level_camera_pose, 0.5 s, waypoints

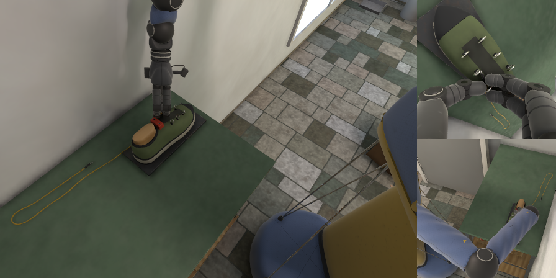R -124 688 537, -4 88 -47, 19 -45 -87, 0, tips 0 -11 158, 15 7 159, -15 11 159. Base. Camera 792, 4 84 54, 100 -5 0
R469672384496588453519455413000t500500500i500500500m500500500 B500500500

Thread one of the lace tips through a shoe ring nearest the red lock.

R469673384496589454518456412000t500508495i500495497m500493498
